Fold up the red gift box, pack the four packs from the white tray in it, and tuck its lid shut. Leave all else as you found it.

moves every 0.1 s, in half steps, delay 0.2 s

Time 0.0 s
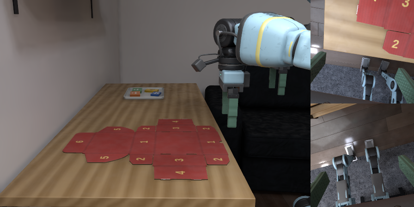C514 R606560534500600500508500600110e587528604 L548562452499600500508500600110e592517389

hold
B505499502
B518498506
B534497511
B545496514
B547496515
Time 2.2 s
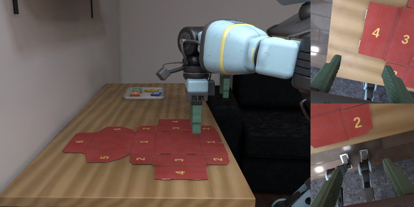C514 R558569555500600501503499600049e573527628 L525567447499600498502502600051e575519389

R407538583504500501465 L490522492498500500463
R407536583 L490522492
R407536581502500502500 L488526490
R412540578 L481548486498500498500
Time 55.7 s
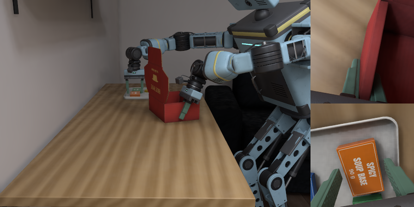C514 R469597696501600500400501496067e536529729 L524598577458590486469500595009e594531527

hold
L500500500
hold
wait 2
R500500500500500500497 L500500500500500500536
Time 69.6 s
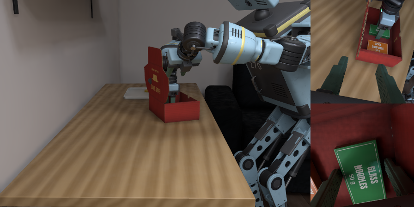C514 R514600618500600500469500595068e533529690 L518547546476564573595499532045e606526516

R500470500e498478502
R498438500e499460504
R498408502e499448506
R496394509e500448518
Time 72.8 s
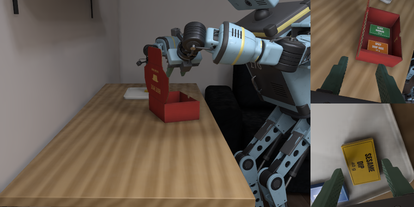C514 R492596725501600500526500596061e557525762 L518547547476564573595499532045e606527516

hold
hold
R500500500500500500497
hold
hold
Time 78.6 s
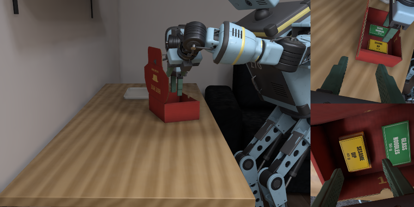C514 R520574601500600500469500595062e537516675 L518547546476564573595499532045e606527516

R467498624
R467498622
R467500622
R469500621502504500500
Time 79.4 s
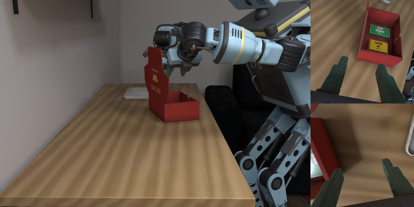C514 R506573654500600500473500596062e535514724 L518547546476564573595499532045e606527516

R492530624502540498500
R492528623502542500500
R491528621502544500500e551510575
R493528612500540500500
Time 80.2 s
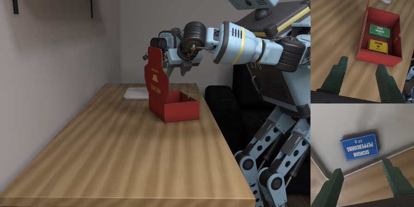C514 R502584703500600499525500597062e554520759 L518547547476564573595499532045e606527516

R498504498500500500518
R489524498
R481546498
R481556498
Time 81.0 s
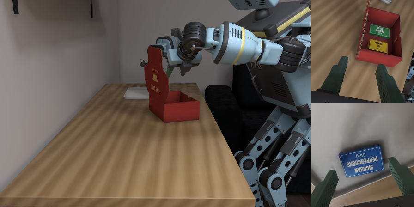C514 R498595703500600500525500597080e551524756 L518547546476564573595499532045e606527516

hold
hold
R500500500500500500497
hold
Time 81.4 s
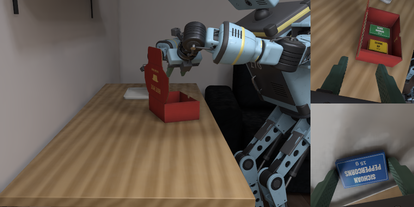C514 R498600703500600500525500597080e550526755 L518547547476564573595499532045e606527516

hold
R500500500500500500497
hold
R500500500500500500497
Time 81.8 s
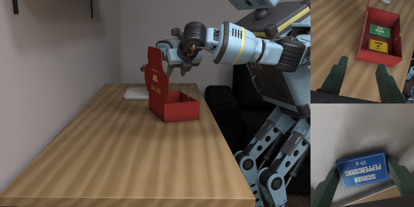C514 R498600703500600500525500597074e550526755 L518547546476564573595499532045e606527516

hold
R500500500500500500497
hold
hold
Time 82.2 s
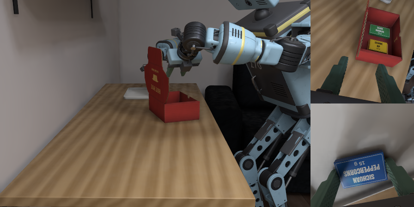C514 R498600703500600500525500597069e550526755 L518547546476564573595499532045e606527516

R500492500e498490498
R500456498500500500497e503478503
R500418490500498500496e503472503
R505410456500484500508e488468484
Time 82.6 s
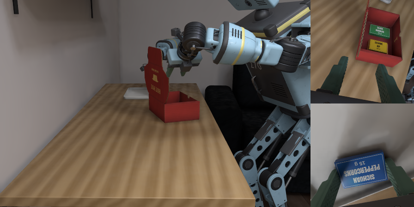C514 R498598703500600500525500597069e550525755 L518547547476564573595499532045e606527516

R513426415502470498500e468472456
R512442385500460500500e458474437
R516462374500456500500e452480420
R519470369500456500500e452484408
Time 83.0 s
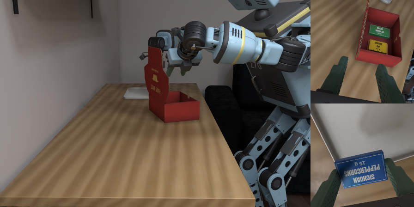C514 R500580690500600500510500600068e548519752 L518546547476564573595499532045e606527516

R518474367500460500500e456486401
R522480366500466500500e464486399
R525486368498476500500e469490394
R531496369498486500500e476498391
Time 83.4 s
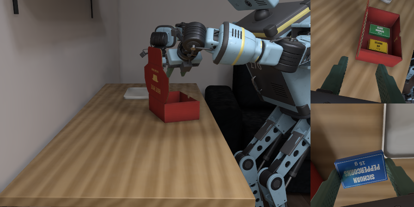C514 R503574662500600500479500598068e538515733 L518547547476564573595499532045e606527516

R535502370500494500500e483502385
R535502368e493498383
R535516376e501510389
R523544409498500500500e503526420
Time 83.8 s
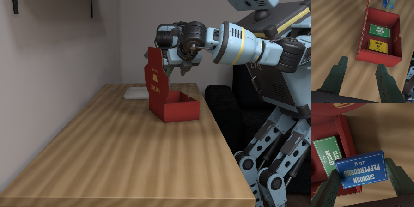C514 R510573633500600501469499595068e533514709 L518546547476564573595499532045e606527516

R513576448e502540453
R506590480e501542475
R501584496
R500566500
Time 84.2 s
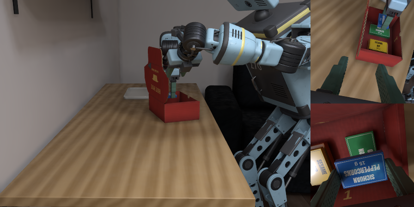C514 R514585616500600500469500595068e533519690 L518547546476564573595499532045e606528516

R500546502
R500520500
hold
hold
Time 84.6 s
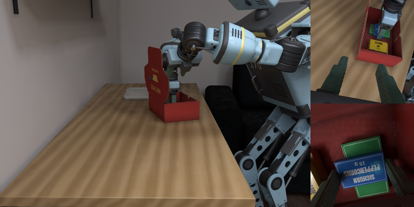C514 R514596616500600500470500595069e533526688 L518547546476564573595499532045e606527516

hold
R500500500
hold
hold
hold
R500500500
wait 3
R500500500500500500513
hold
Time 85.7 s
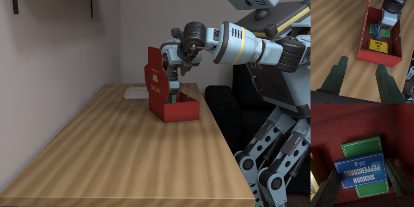C514 R514596616500600500470500595068e533526688 L518547547476564573595499532045e606527516

hold
hold
R500494500
R500468502
R499436504500498500500
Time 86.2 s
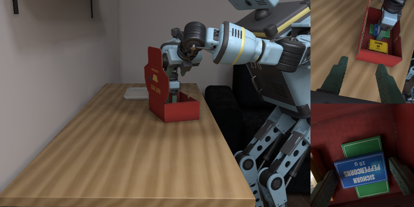C514 R514596616500600500470500595081e533526688 L518547547476564573595499532045e606527516

R498404509500494502500
R496394519499486504500e500438527
R492416547497468513500
R487446572496450519500
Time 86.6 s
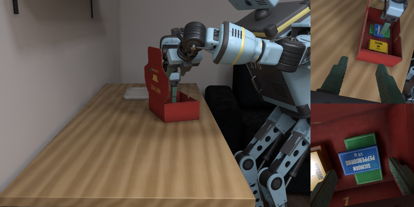C514 R514584617499600500468500595081e533520690 L518547546476564573595499532045e606527516

R486468585496442521500
R486474585494440522500
R485478583494438522500
R482478579492438522500e527500615
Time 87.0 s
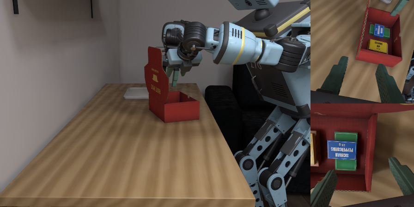C514 R512570630487599495439496579081e533511708 L518547547476564573595499532045e606527516

R477476573490440519500e534504611
R470472562482442512500e538514600
R460468541475442505500e534524583
R450464523469444497500e523526552
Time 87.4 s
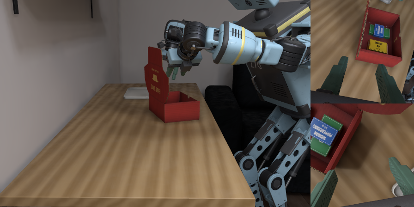C514 R508565647476595480412487545081e538512733 L518547547476564573595499532045e606527516

R442460508463448490500e509528521
R438458499460452486500e492530491
R439460493462456486500e481526467
R445466489465458487500
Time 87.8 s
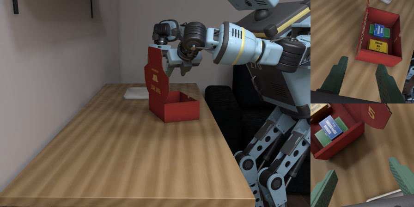C514 R498557654491587452401494509081e544517745 L518547547476564573595499532045e606527516

R458480474467464489500 L490518519502500498500
R472504457473470489500 L477542544
R490528445482480494500 L471552555
R508544441 L474548553500500498500
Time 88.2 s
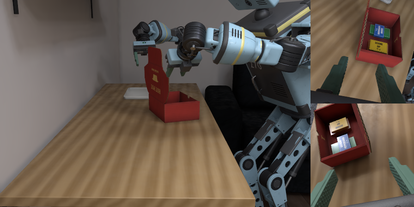C514 R487550652517570431402502478081e538523734 L517548548476564573595499532045e605528517

R519548445498498500500 L482542549
R522544448e496516482 L486538548
R513532466 L491528533
R505512485 L497512513
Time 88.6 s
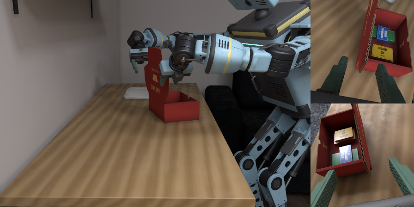C514 R487557640525564427405503469081e535529724 L512558559478565573595497531045e600533521

hold
hold
R498500498500500500460 L500500500500500500460
R493500497500500500460 L500500500500500500460
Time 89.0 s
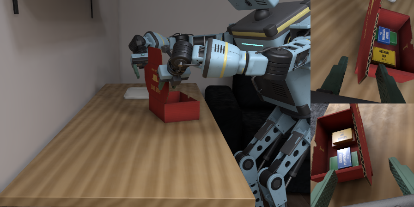C514 R489562635525564427405502469081e534530722 L510562564478565573595497531045e600535522

R491500496500500500460 L500500498500500502461
R491500496500502500460 L500500498
R493500495500500502460
R493500495500500502469
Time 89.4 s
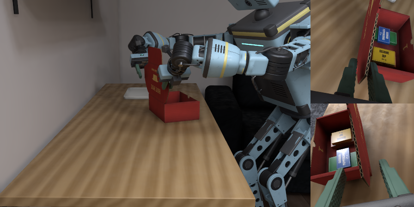C514 R488562634525564427405503469046e534530721 L510562563477564573595498531011e600535522

hold
R500500498500504500500 L500500500500496500500
R508500500498522502500 L507502505498480502500e536496470
R517500504499540504500 L516502509497460505500
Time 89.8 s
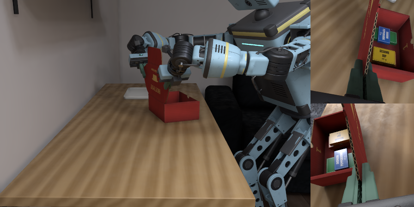C514 R486562634525564427405502469002e534530719 L510562563477564573595498532002e600535522

R526502505499548504500 L523502511497452505500
R525502503497548505500 L521504512497450505500
R522502499497548505500e522468555 L517504513499452504500
R520502498498548502500e516452537 L515504513498454502500
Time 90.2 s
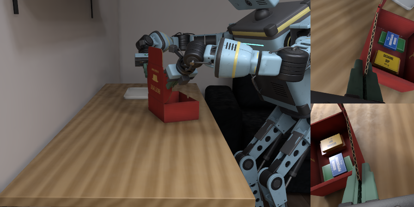C514 R489562634504564423400499494002e538530733 L513562565458564565584501554002e611535513

R520502498498542500500e510454520 L513504514498458502500
R518504496498536500500e506478511 L511506514500462502500
R517504494498534500500e503502503 L509506512500464502500e506512499
R516504490496538501500e498526498 L507506515500464502500e495536507
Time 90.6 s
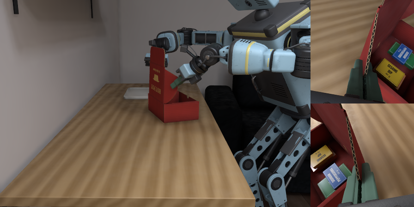C514 R494562634475562426404496528002e542522742 L517562567436562546561504579002e621531507

R518504488496540501500e494542489 L507506515500460502500e488540511
R517504486496542501500e489546478 L506508517500458502500
R515504484494544501500e484538463 L504508520501454504500
R515502483492546502500e479530449 L502508520503452503500
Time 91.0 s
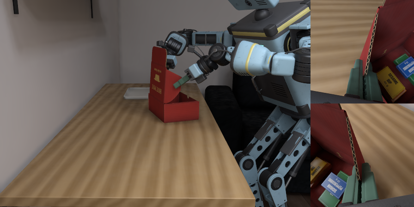C514 R497562633453559434416495555002e542526743 L519562570423559526536505593002e621536508

R515502483492548502500e476530436 L500508520503452503500
R512502481492548502500e475528423 L498508521503452503500
R512502479490546502500e477522421 L498508521503452503500
R510502479490546502500 L496508519505454505500
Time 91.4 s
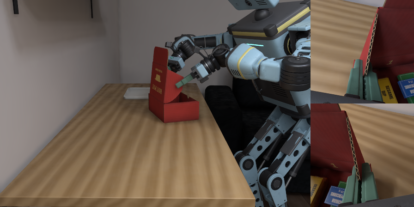C514 R501563631431555453441496581002e538533733 L521563574416554498500504600002e613543514

R510500479491546504500 L496508519505454505500
R513506485487534515500 L502514518499466516500
R519516494484516530500e502534473 L513522514492484530500
R523522503486496540500e508532507 L520528508485502536500
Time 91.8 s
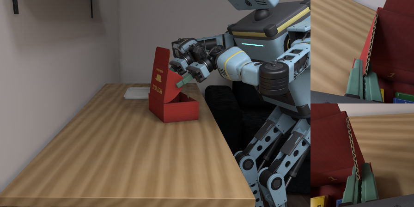C514 R503564627417552478474500597002e534538714 L520563578419551470464499593002e599549527

R522524508491484543500e510530527 L523532503481514537500
R516518507494484530500e509522525 L517524503483514524500
R508508500497492513500e504512511 L507514503491508508500
Re500502502
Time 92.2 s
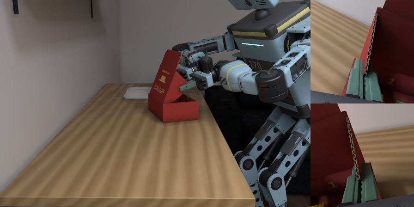C514 R507568628406526477476502597002e535544713 L524568580410525464462496593002e602555528

hold
L498504502498502498540
L498504502498502498540
L498502498498500498540
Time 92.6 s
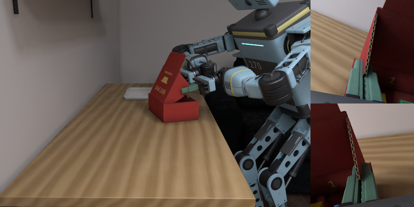C514 R508569629405520474474501597002e536546714 L525569580408519466465497594002e603556526

L498502498500500498527
L500500498
R500500502498500500500 L500500498
hold
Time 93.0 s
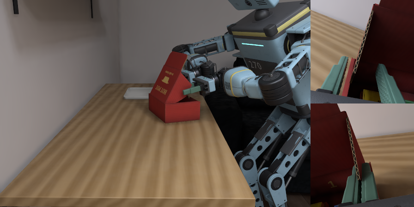C514 R508569628406520473473501596002e535545714 L525570580408520467466498594050e603556527

L515506505501500494500
L537512510503502485500e505500495
L548514514505504476500e505496493
R500500500 L548510512508504470500e503490493
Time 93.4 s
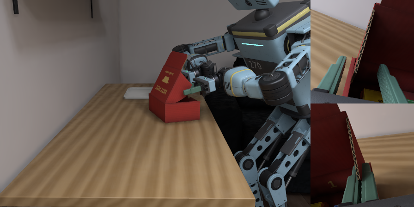C514 R508569628406520473473501596002e536546714 L526570581408522467466498594050e604557526

L544496484510504459500
L540476448510504451500e537458451
L528456439505512446500e536440447
L506440460495522446500e505424468
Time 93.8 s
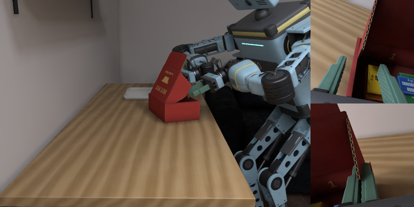C514 R508569628406520473473501596002e536545714 L536571581415544472469501595050e606554523

L486428483486532446500
L474422491483542442500
L468424493485550440500
L462432496489556441500
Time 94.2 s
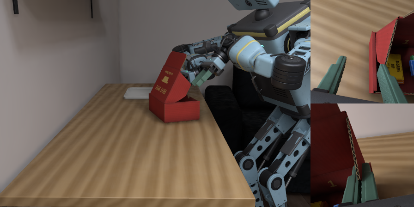C514 R508569628406520473473501596002e536546714 L538559572434573480486514598050e608539516

L459442499496560444500e452428541
L459454501499558449500e458418544
L461462498501554455500e458414552
Re500502502 L461466510499554459500e452426570
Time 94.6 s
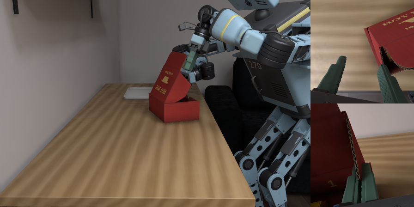C514 R508569628406521473473501596002e536546714 L529543571471595496539516591050e596518525

L457472538499558465500e443440594
L454480569497562476500e442446611
L457492593498558490500e451464607
L467502601500550500500e462488590
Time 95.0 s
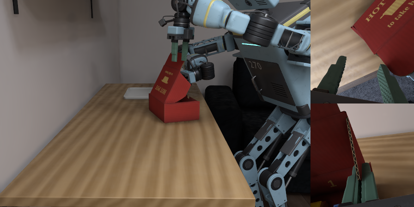C514 R508569628406521473473501596002e536546714 L522537574496600501571502570050e587506538

L482510596500544502500e470504572
L501518573500532500500e488506537
L526528544500516500500e499510494
L537536521e507520466
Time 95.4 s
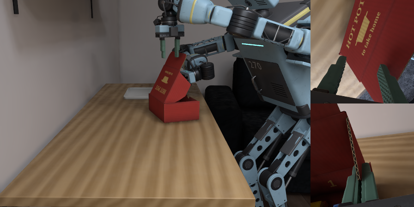C514 R508569628406520473473501596002e536546714 L515536595501600500593499538050e579502558

L535548509
L522560506
L504564499498498502500
L493562495502498498500
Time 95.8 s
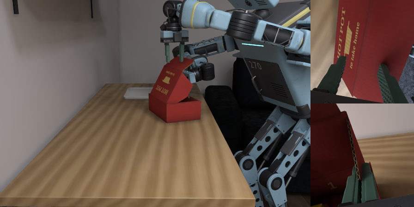C514 R508569628406519473472502596002e536546714 L521543602501600500595499531050e579506555

L484552491506500482500
L479544490509500467500
L480534492510498469500
L489522494506498482500
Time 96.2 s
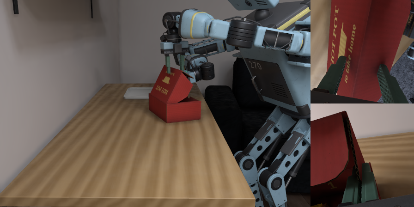C514 R508569628406520473473502596002e536546715 L520554601507600502595493531051e578512555

hold
L499504496500500502497
L499504496498500502496
L499504496498498500490
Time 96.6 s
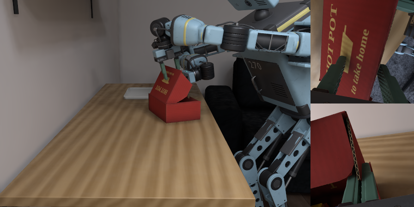C514 R508569629406520473473502596002e536546715 L518558601522597507592476530051e575516564

L500504498
L502502500500500500508
hold
hold
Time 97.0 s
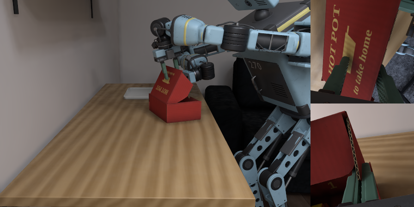C514 R508569628406520473472502596002e536546714 L518558600521597507592478531042e575516563

hold
hold
R500500500498500502523
hold
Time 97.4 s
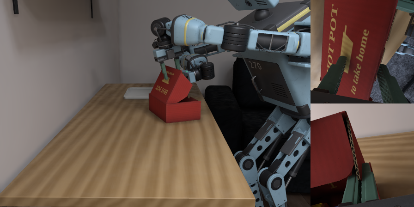C514 R508569628406521473473502596002e536546715 L518558601521597507593478530050e575516563

hold
R500502500500500500500
hold
hold
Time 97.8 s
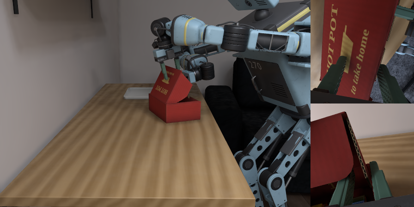C514 R508569628406520473472502596025e536546715 L518558601521597507593478530050e575516563

R511504504503500495500
R531510512506498489500
R545514517508496480500e501494512
R545512517512496471500
R530502534514496462500
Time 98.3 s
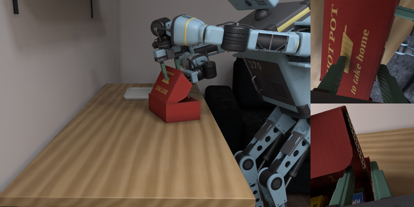C514 R513571630408526472471501596025e536546715 L518558601521597507593478530050e575516563

R506490568519498453500
R490482586518494451500e518438604 L504510499497500507500
R487484581515486456500e530438612 L513520503492500520500
R486486570514480460500e540464602 L522526506490500531500e523500434
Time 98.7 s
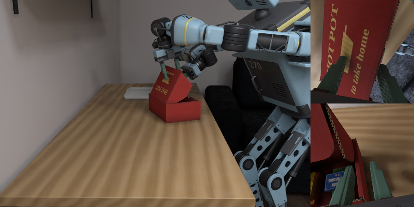C514 R517570640421555474469499595025e537541724 L518558600521598507593478531050e575516563

R483486573515474458500e549486594 L526532505488500537500e525498433
R479486584518468451500e553498585 L526538505485500542500
R485486571514472460500e539500557 L526546507485500544500
R493492534506486480500 L524548505485500546500
